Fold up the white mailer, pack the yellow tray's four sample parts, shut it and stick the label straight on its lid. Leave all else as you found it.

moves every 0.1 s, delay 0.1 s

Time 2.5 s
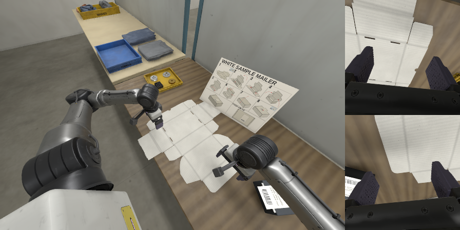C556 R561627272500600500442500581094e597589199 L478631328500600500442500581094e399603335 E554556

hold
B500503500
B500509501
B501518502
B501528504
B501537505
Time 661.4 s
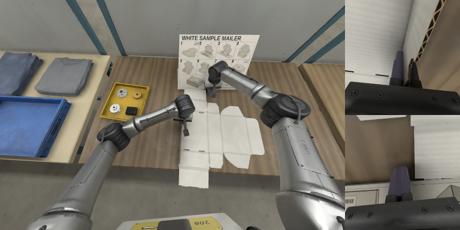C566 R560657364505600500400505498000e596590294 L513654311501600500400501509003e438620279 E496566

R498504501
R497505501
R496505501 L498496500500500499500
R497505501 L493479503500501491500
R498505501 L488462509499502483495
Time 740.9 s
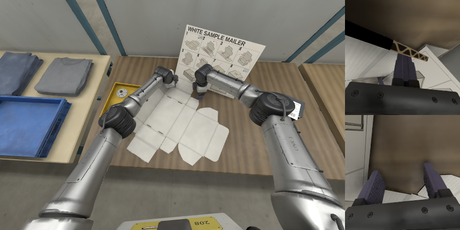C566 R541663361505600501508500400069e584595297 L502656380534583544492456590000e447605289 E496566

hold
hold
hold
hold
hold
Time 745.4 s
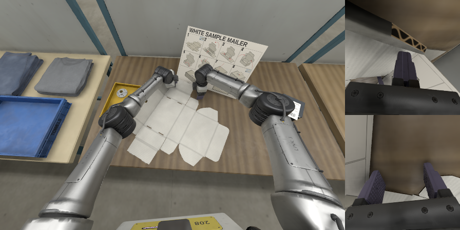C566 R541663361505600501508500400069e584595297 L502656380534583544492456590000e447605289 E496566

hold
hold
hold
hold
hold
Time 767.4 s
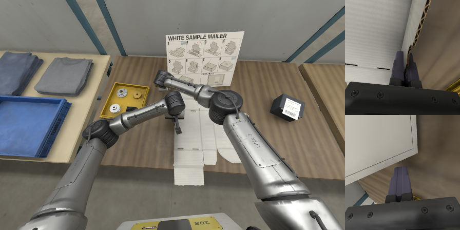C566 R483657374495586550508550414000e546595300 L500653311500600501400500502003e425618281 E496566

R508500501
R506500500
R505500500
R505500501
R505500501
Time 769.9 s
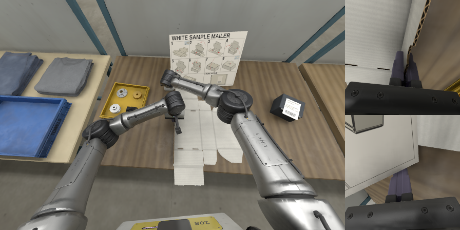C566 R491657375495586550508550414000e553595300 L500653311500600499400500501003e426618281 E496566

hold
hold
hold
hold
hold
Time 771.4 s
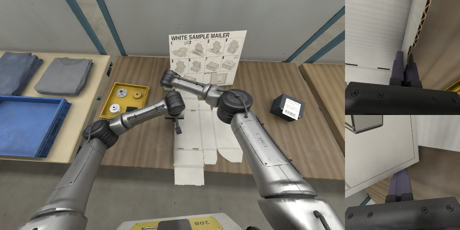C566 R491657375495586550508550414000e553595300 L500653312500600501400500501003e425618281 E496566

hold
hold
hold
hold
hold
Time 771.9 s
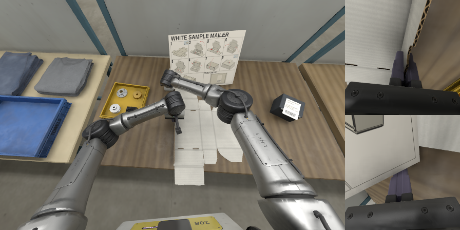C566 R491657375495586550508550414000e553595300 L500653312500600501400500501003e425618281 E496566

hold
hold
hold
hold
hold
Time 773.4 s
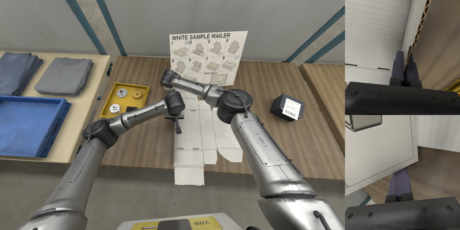C566 R491657375495586550508550414000e553595300 L500653312500600501400500502003e425618281 E496566

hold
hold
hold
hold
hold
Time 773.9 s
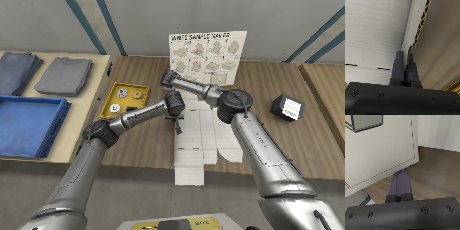C566 R491657375495586550508550414000e553595300 L500653312500600500400500502003e425618281 E496566

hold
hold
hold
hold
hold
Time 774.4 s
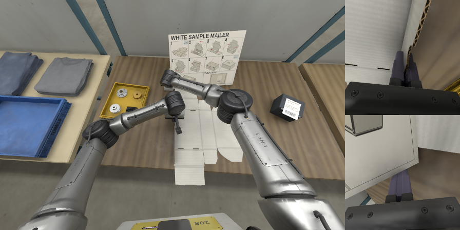C566 R491657375495586550508550414000e553595300 L500653311500600499400500502003e426618281 E496566

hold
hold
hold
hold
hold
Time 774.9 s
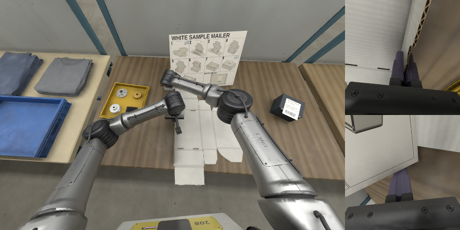C566 R491657375495586550508550414000e553595300 L500653312500600500400500501003e425618281 E496566

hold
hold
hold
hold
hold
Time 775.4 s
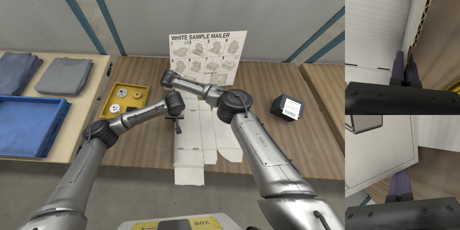C566 R491657375495586550508550414000e553595300 L500653311500600501400500502003e425618281 E496566

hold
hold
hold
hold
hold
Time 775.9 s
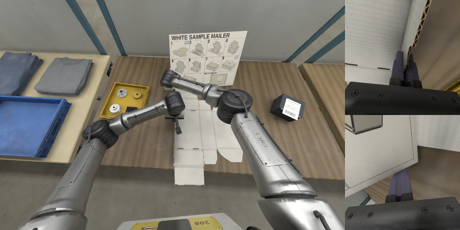C566 R491657375495586550508550414000e553595300 L500653312500600500400500501003e425618281 E496566

R503500500
R505500500
R506500501
R506500501
R506500501
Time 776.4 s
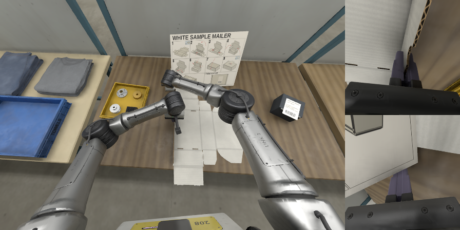C566 R493657375495586550508550414000e555595300 L500653312500600501400500503003e425618281 E496566

R507500501
R506501501
R506501501
R507501500
R506500500
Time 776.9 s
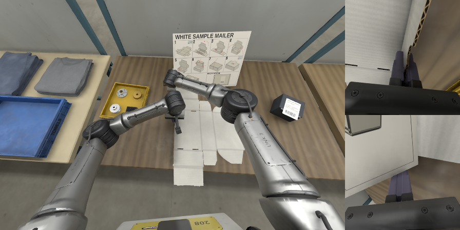C566 R496657375495586550508550414000e558595300 L501653311501600500400501503003e425618281 E496566

R507500501
R507500500
R506500500
R506500501
R506500501
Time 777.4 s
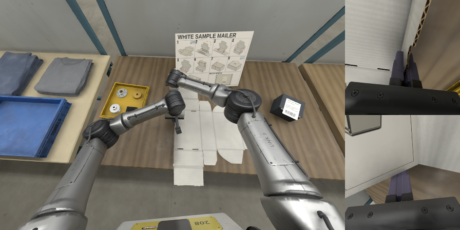C566 R499657375495586550508550414000e561595300 L501653311500600499400500503003e426618281 E496566

R505500500
R504500500
hold
hold
hold
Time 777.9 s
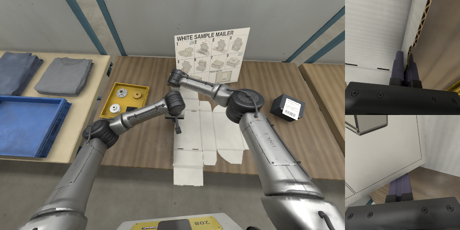C566 R501657375495586550508550414000e562595300 L501653311501600500400501504003e426618281 E496566

hold
hold
hold
hold
hold
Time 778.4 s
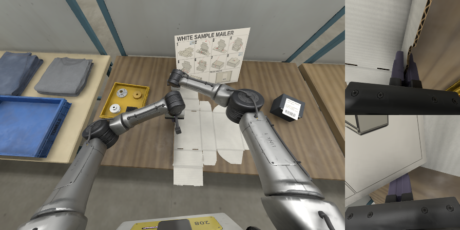C566 R501657376495586550508550414000e562595300 L501653312501600500400501504003e425618281 E496566

hold
hold
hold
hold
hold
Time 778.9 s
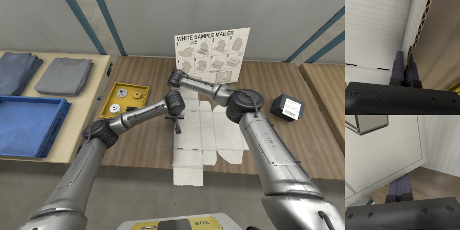C566 R501657375495586550508550414000e562595300 L501653311501600500400501504003e425618281 E496566

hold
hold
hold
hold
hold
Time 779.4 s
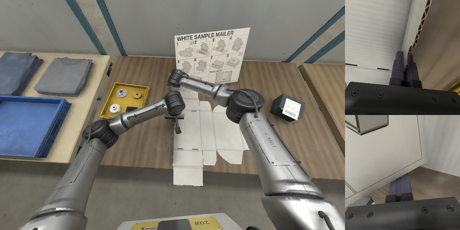C566 R501657375495586550508550414000e562595300 L501653311501600500400501504003e425618281 E496566

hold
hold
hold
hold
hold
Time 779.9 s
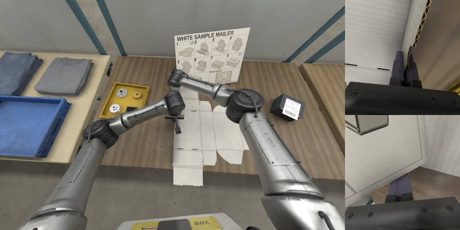C566 R501657375495586550508550414000e562595300 L501653311501600500400501504003e425618281 E496566

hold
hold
R503500500
R505500500
R507501500
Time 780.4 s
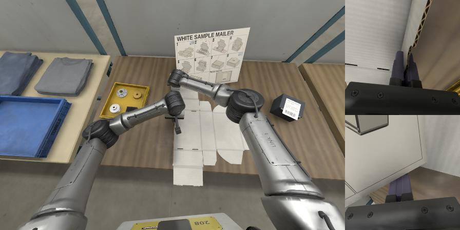C566 R501657376495586550508550414000e563595300 L501653312501600500400501504003e425618281 E496566

R508501501
R509501501e505496501
R510501501
R510501501
R509501501
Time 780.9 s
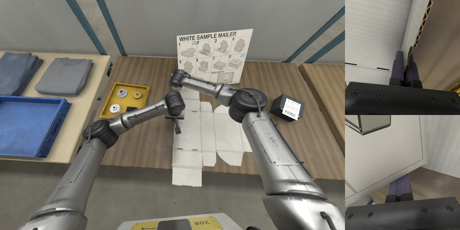C566 R504657375495586550508550414000e565594300 L501653312502600500400502506003e425618281 E496566

R509501502
R509501502
R510501502
R510500501
R510500501
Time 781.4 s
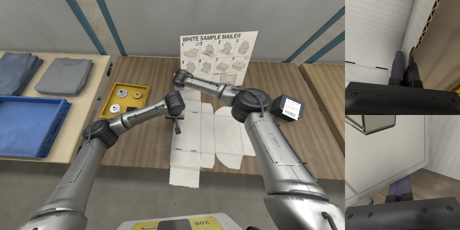C566 R507657376495586550508550414000e568594300 L501653311502600500400502506005e425618281 E496566

R509500502
R509500502
R510500502
R510500502
R509499502
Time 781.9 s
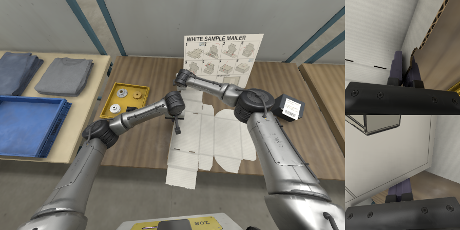C566 R510657376495586550507550414000e570594300 L501653311502600500400502506007e425618281 E496566

R507499501
hold
hold
hold
hold
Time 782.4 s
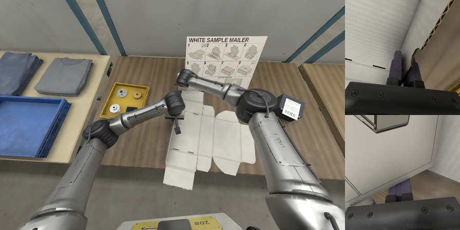C566 R511657376495586550507551414000e571594300 L501653311502600500400502506008e425618281 E496566

hold
hold
hold
hold
hold
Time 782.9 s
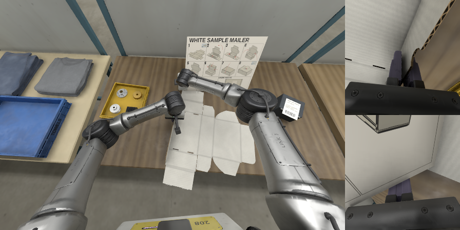C566 R512657376495586550507550414000e571594300 L501653311502600500400502506008e425618281 E496566

hold
hold
hold
R500501500 L498500500500497502500
R499501500 L498500500500499502500
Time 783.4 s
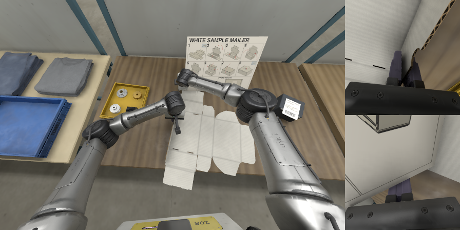C566 R512657376495586550507550414000e571594300 L501653311502600500400502506008e425618281 E496566

R498501499 L498500500500500502500
R497500499 L498500500500501502500
R496500499 L499500501500501502500
R496500499 L499501501500501502500
R497500499 L499500501500501501500
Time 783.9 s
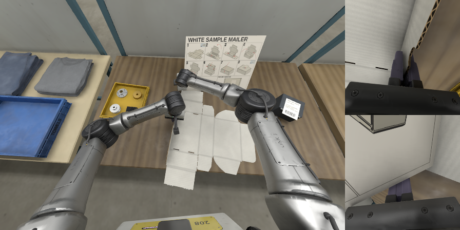C566 R510657376495586550507550414000e570594300 L501653311501600500401501515004e425617281 E496566

R497500499 L499500501500501501500
R496499499 L500500500500502501500
R495499499 L501500499500503501500
L501500499500503501500
hold
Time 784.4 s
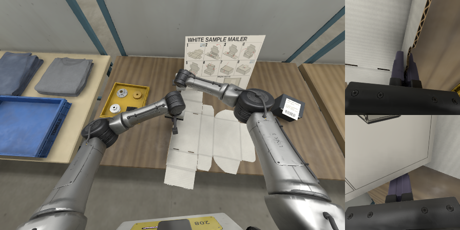C566 R508657375495586550508550414000e569594300 L501653312501600500402501519003e426617281 E496566

hold
hold
hold
hold
hold
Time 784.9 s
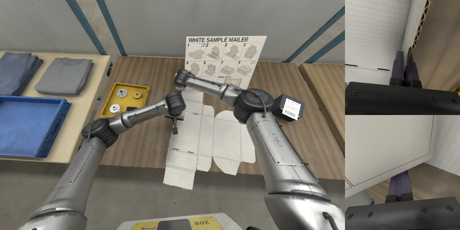C566 R508657375495586550508550414000e569594300 L501653311501600500402501520003e426617282 E496566

hold
R501500500 L501500500
R504500500500501500500 L502500500 B500500502
R507500500500502500500 L505500499500502501500 B500500505
R511500499 L507500499 B500500509
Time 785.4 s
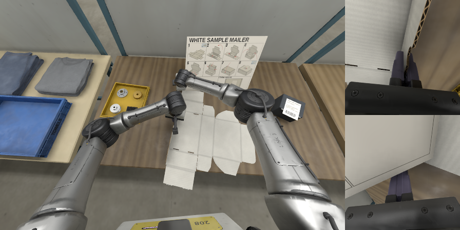C566 R509657375496586550507550414000e570594300 L502653311500600500402500521003e426617281 E496566

R514500499500502500500 L509500500500503500500 B500500511
R517500498500503500500 L511500500500503500500 B500500514
R519500498500503500500 L513500499500504501500 B500500516
R522500498500503500500 L514500499500504501500 B500500518
R524501498499504500500 L515500499500504500500 B500500519
